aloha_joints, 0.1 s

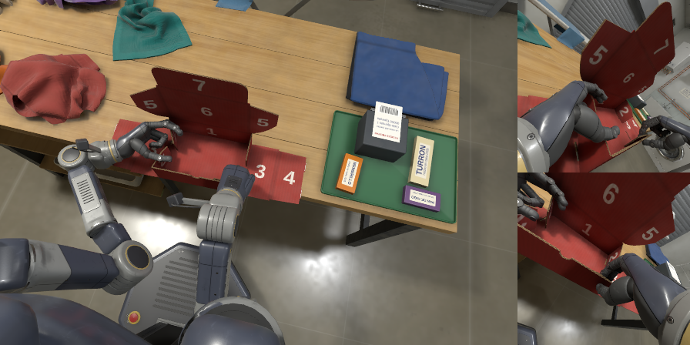R joints 51 -15 -69 131 -21 -84 6, 375 -118 836, 7 0 -100, 100 0 7, 0, tips 19 42 122, 23 58 124, 5 57 123, -10 43 56, -22 42 51. L joints -66 31 110 94 56 -98 -16, 443 60 857, -4 -99 -15, -100 5 -7, 61, tips 22 -9 124, 24 -85 125, 11 -85 125, -10 -41 65, -21 -40 58. Torso joints 517. Base. Camera 165 -202 1610, 33 3 -95, 23 -97 5
[-1.145, 0.533, 1.915, 1.636, 0.972, -1.713, -0.275, 0.64, 0.022, -0.009, 0.124, 0.024, -0.085, 0.125, 0.011, -0.085, 0.125, -0.010, -0.041, 0.065, -0.021, -0.040, 0.058, 0.895, -0.255, -1.198, 2.289, -0.371, -1.467, 0.104, 0.00, 0.019, 0.042, 0.122, 0.023, 0.058, 0.124, 0.005, 0.057, 0.123, -0.010, 0.043, 0.056, -0.022, 0.042, 0.051, 0.517, 0.000, 0.000, 0.000]

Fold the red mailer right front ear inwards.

[-1.133, 0.529, 1.916, 1.609, 0.962, -1.710, -0.267, 0.64, 0.015, -0.009, 0.124, 0.024, -0.085, 0.125, 0.006, -0.086, 0.126, -0.010, -0.041, 0.065, -0.022, -0.040, 0.058, 0.912, -0.229, -1.187, 2.292, -0.330, -1.476, 0.079, 0.00, 0.018, 0.045, 0.121, 0.024, 0.058, 0.124, 0.005, 0.056, 0.122, -0.010, 0.043, 0.056, -0.021, 0.041, 0.051, 0.516, 0.000, 0.000, 0.000]
